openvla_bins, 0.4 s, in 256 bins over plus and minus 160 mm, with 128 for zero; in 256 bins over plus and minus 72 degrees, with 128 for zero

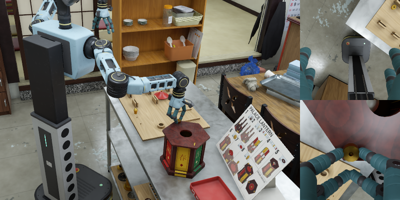R 130 93 1635, -5 86 51, -63 37 -68, 18, tips 19 -15 130, 19 19 131, -19 5 126, -19 -5 126. L -298 -451 2052, -5 86 51, 82 33 -47, 112, tips 19 66 131, 19 -66 131, -19 -66 131, -19 66 131. Base. Camera 1126, 5 -86 -52

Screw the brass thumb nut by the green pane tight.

140 127 130 124 204 173 7 128 128 128 128 128 128 128 128 128 128 128 128 128 128 128 128 128 128 255 128 128 128 128 128 128 128 128 128 128 128 128 128 128 128
